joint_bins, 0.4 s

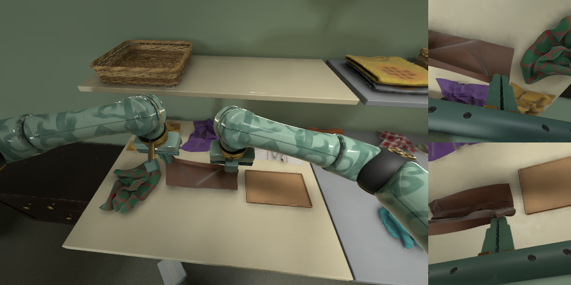R joints 75 14 -79 102 101 -121 123, 444 -10 977, 20 0 -98, 1 -100 0, 2. L joints 80 46 -81 118 102 -107 105, 450 185 991, 20 0 -98, 0 100 0, 2. Torso joints 368. Base. Head 6 46. Camera 136 8 1406, 69 7 -72, 10 -100 0

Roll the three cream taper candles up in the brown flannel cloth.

117 123 135 106 92 142 98 8 116 118 134 101 95 146 104 0 128 128 128 128 128 128
